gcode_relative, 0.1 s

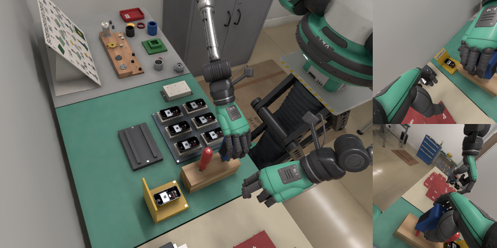R 410 77 970, -2 14 -99, -5 99 14, 67, tips 15 6 124, 21 88 125, 4 88 126, -13 88 122, -27 87 109. L 444 237 1011, -1 -3 -100, -97 26 0, 54, tips 15 -12 124, 23 -81 125, 6 -81 126, -10 -40 66, -21 -40 59. Base. Camera 775 337 1584, -35 -49 -80, -89 45 11

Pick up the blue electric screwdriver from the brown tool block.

T1 G91 G1 X0.2 Y-0.4 Z-2.4 A0.0 B0.0 C0.0 S67.3
T2 G91 G1 X0.0 Y0.0 Z0.0 A0.0 B0.0 C0.0 S53.9
